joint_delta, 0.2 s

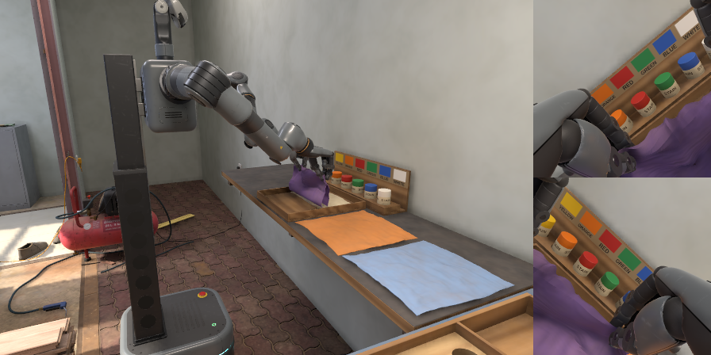R joints -4 91 -35 116 -7 -20 90, 523 -360 927, 28 0 -96, 95 13 28, 0, tips 17 40 124, 24 53 124, 6 50 126, -14 43 56. L joints 94 7 -112 91 33 -74 127, 528 -188 926, 29 -2 -96, -96 6 -29, 0, tips 16 -37 124, 24 -53 126, 6 -51 125, -14 -43 56. Torso joints 710. Base. Camera -104 -1340 1218, 37 90 -25, 92 -39 -1

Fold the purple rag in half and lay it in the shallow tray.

R453471529492440504523500t503522491i499490496m500489494r500499500 L486487486500481486520500t503477491i499514495m500509495r500501500 T502 B500500500
